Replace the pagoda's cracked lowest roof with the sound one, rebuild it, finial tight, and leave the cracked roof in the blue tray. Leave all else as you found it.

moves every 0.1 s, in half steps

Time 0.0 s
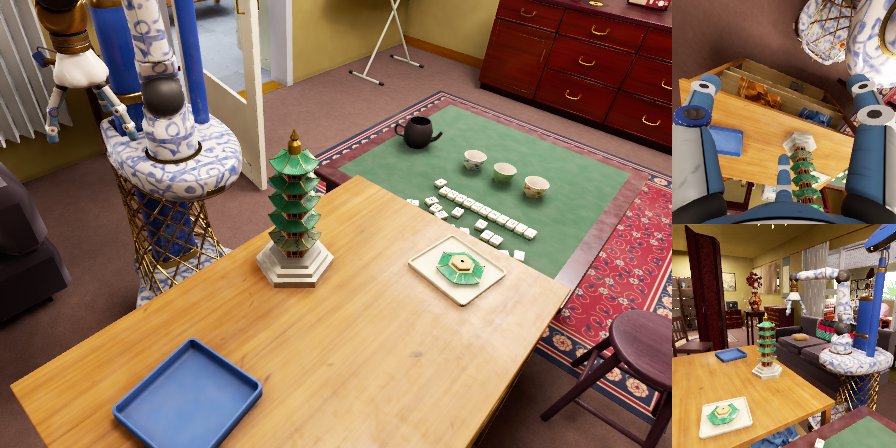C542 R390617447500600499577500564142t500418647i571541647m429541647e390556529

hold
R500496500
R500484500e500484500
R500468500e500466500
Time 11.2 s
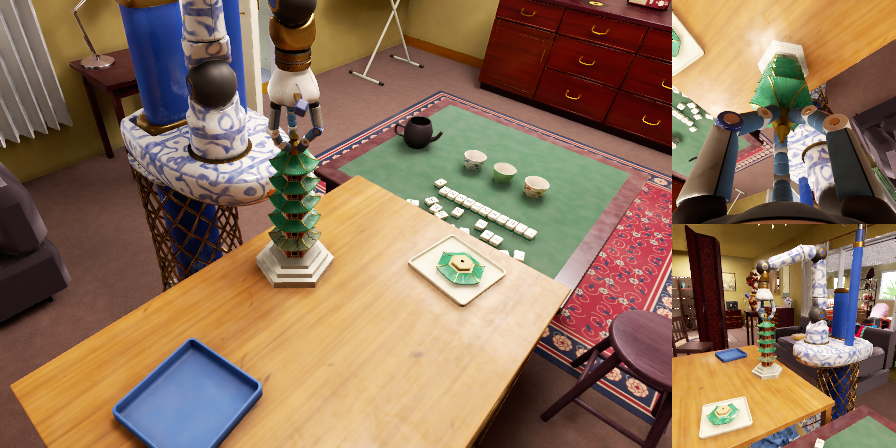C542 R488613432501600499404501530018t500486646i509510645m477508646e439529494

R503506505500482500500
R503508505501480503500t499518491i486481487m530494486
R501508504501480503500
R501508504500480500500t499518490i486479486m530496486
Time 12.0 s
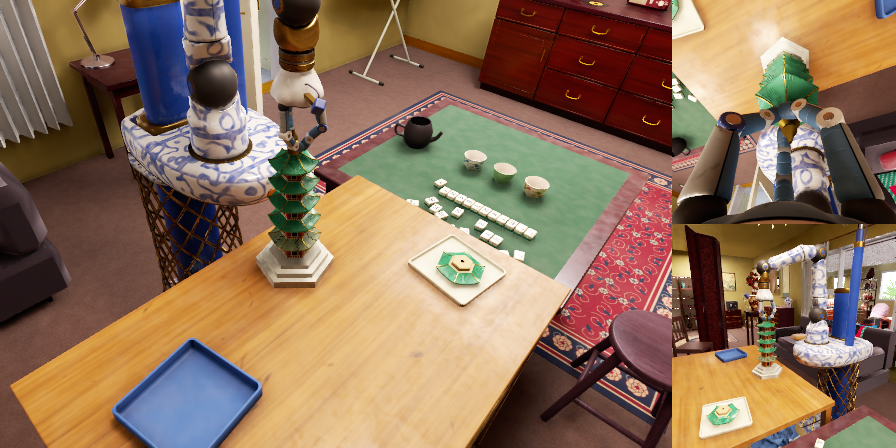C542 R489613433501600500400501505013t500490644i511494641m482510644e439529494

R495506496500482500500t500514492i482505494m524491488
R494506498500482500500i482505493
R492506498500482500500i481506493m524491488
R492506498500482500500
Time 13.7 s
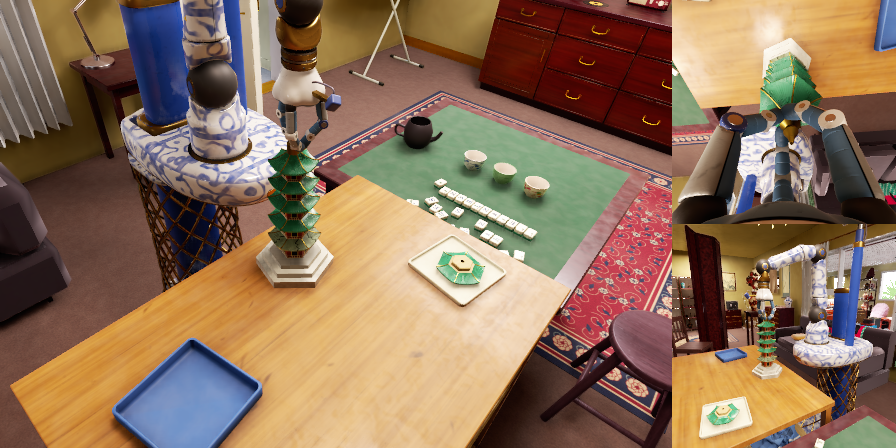C542 R490613433501600500402501479011t500492643i510499643m480509645e439529493

Ri478508491
Rm526493487
Ri479506491m525491487
Rt500505497i490501496m513496495
Rt500499500i499500500m500499500
Rt500499500i501501500m499500500
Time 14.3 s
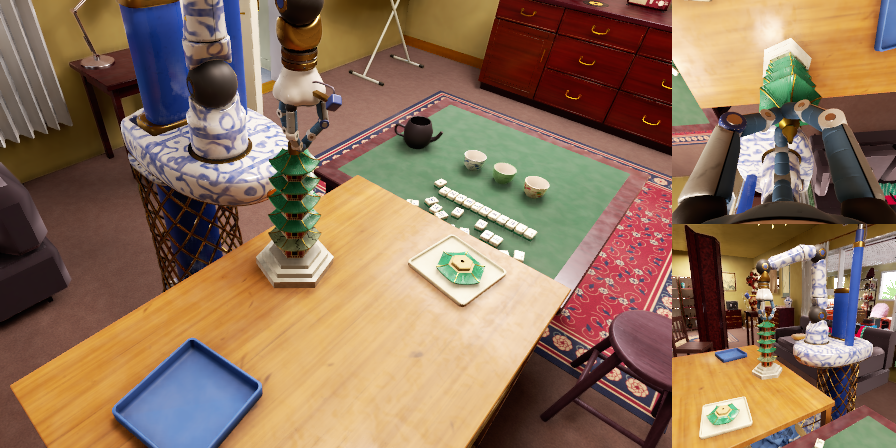C542 R490613433501600500402501479014t500490644i512498643m478508645e439529494

Rt500499499i501502500m499502500
Rt500499499i501503500m499503500
Rt500498499i502504500m498503500
Rt500486501i511511502m493507500
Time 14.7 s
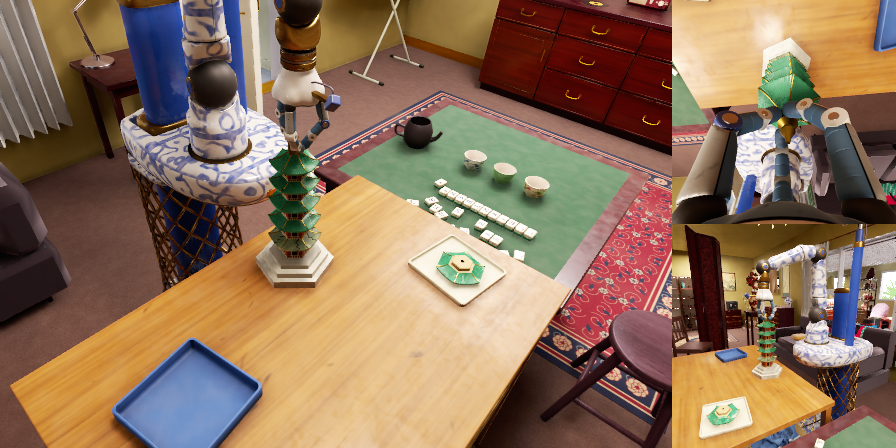C542 R490613433501600500402501479020t500487644i514500643m476510646e439529494

Rt500483502i514513503m493508501
Ri511514503m495505501
Rt500495502i504507502m500502501
Rt500500501i499503501m502499500
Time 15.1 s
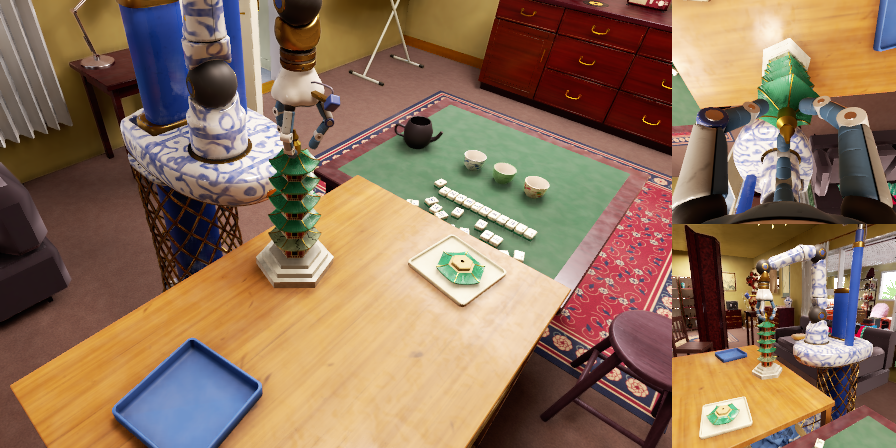C542 R490613433501600500402501479044t500472646i525514646m471516647e439529494

Rm504498500
R498502499500506500500m504498500
R494506498500518500500m504498500
R492508498500540500500
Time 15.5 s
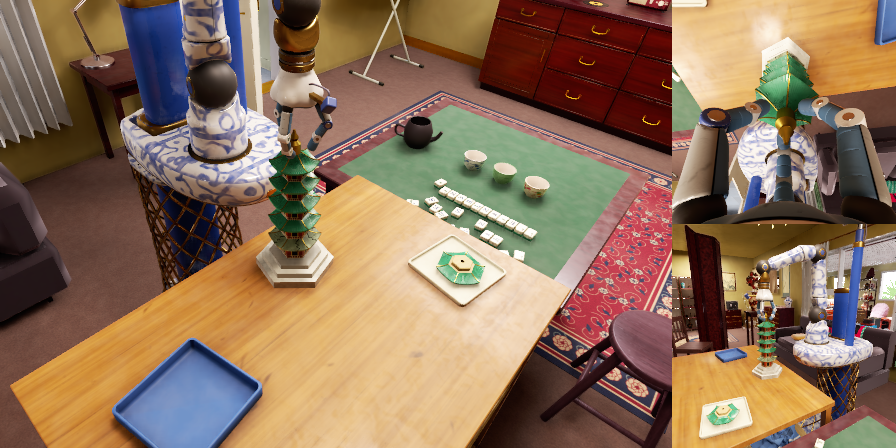C542 R489614433501600500401501485040t500473647i524514647m475514647e439529494

R494504498500564500500
R498500499500580500500
R500500500500584500500
R500500500500574500500
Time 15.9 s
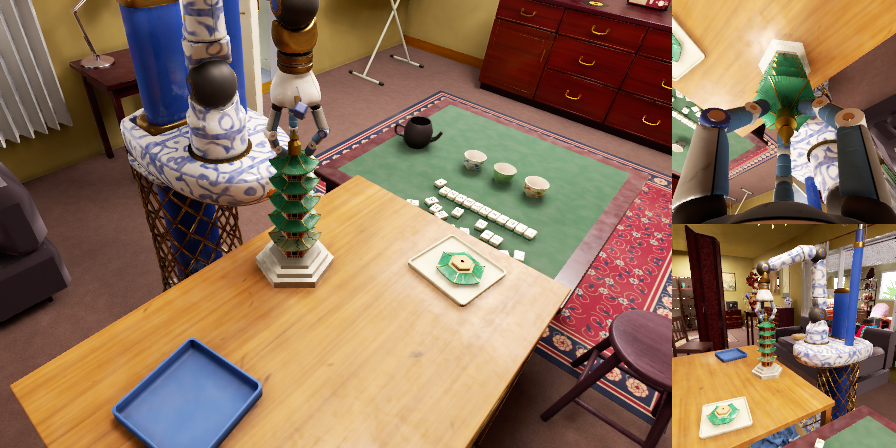C542 R489614433501600500409501542039t500473646i524514647m476514646e439529494

R500500500500556500500
R500500500500532500500
R500500500500514500500
hold
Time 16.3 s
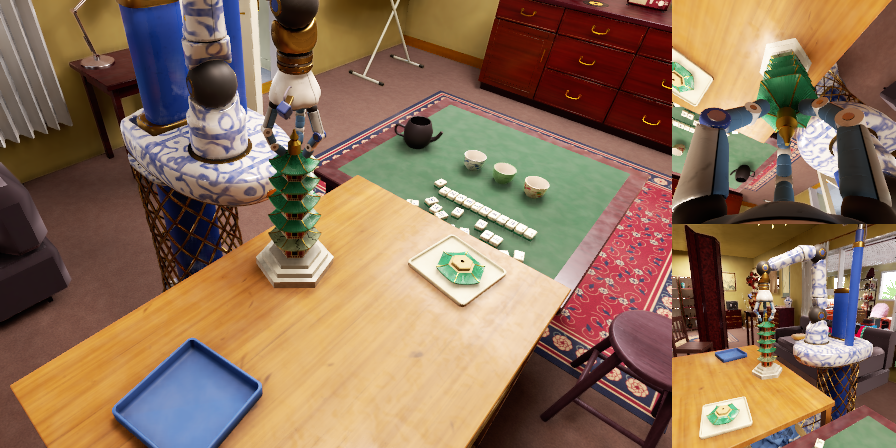C542 R489614433501600500420501560039t500473646i524514647m476514646e439529494

hold
R497494501
R496492505t500503500i498499500m502499500
R496494505t500505500i496498500m504498500
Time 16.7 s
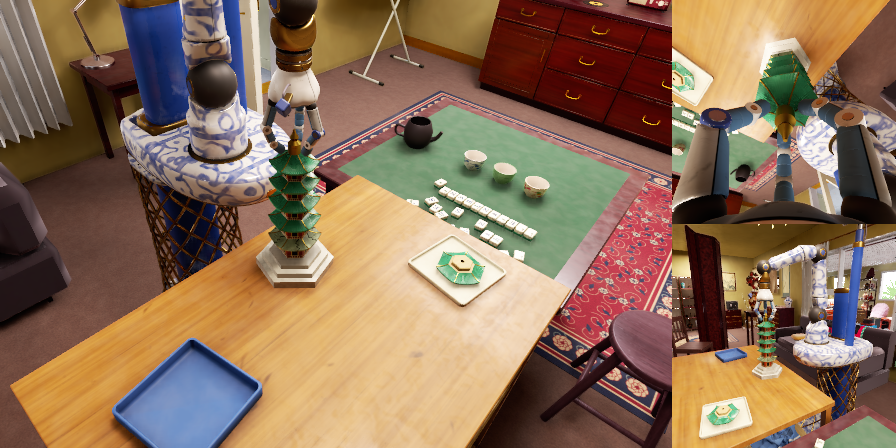C542 R488613433501600500420501560037t500474646i523513647m477513646e439529494

Rm504498500
Rt500505500i496498500m504498500
Rt500505500i496497500m504498500
Rt500505500i496497500m504498500
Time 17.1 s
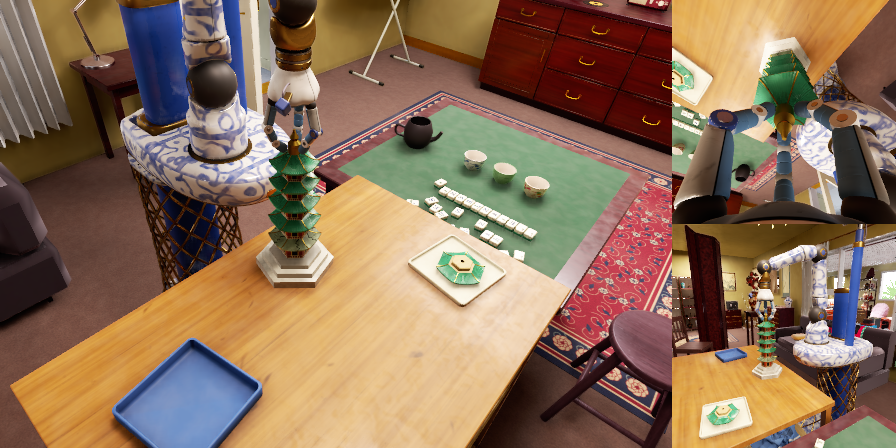C542 R488613433501600500420501560025t500481647i518511647m482511647e439529495

Rt500505500i496497500m504497500
Rt500501500i496498500m504497500
Rt500501499i498499499m502499499
Rt500505498i494497497m506497497
Rt500509496i491495495m510494495
Rt500510496i489494494m511493494
hold
hold
Ri490494495
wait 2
